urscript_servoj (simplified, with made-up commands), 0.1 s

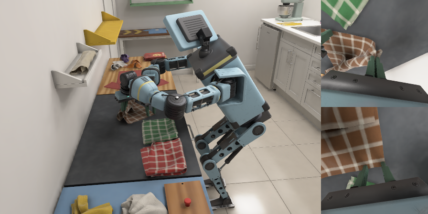R joints 119 0 -87 84 84 -93 137, 483 74 817, 1 -1 -100, -81 -59 0, 38. L joints 122 36 -74 85 -96 86 -8, 637 175 914, 24 -21 -95, 82 57 9, 3. Torso joints 304. Base. Camera 481 1492 1600, -4 -88 -46, -100 6 -4
right: servoj([2.0783, 0.0086, -1.5121, 1.4582, 1.4746, -1.6285, 2.3893])
right: rq_move(168)
left: servoj([2.1239, 0.6234, -1.2941, 1.4874, -1.6699, 1.5022, -0.1323])
left: rq_move(249)
set_torso([0.304])
set_base([0.000, 0.000, 0.0000])

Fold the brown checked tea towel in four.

right: servoj([2.0739, 0.0085, -1.5149, 1.4575, 1.4709, -1.6254, 2.3886])
left: servoj([2.1236, 0.6236, -1.2937, 1.4869, -1.6691, 1.5022, -0.1317])
left: rq_move(254)
